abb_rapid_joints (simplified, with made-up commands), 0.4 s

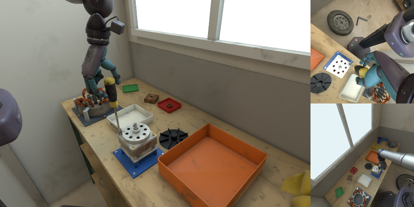R joints 5 19 -22 105 4 70 150, 414 -160 1124, 42 6 -91, -91 0 -42, 44, tips 14 17 124, 24 76 125, 6 76 125, -10 40 64, -22 39 59. Torso joints 800. Base. Camera 221 -652 1360, 51 69 -51, 78 -62 -5
MoveAbsJ [4.6,18.8,-22.2,104.9,4.3,69.8,149.8], v10, fine, tool0;
g_MoveTo 44.2;
Set_thumb [14.3,17.2,123.8];
Set_index [23.5,76.4,125.1];
Set_middle [6.1,76.5,125.0];
Set_ring [-10.2,40.2,64.5];
Set_little [-21.8,39.4,58.7];
Set_torso [799.7];
Set_base [0.0,0.0,0.0];

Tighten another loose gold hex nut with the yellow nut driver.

MoveAbsJ [6.7,15.8,-14.1,107.7,-15.5,61.5,101.2], v100, fine, tool0;
g_MoveTo 44.8;
Set_thumb [14.4,17.0,123.8];
Set_index [23.5,76.4,125.0];
Set_middle [6.1,76.7,125.1];
Set_ring [-10.2,40.2,65.8];
Set_little [-21.5,39.4,58.7];
Set_base [0.0,0.1,0.0];
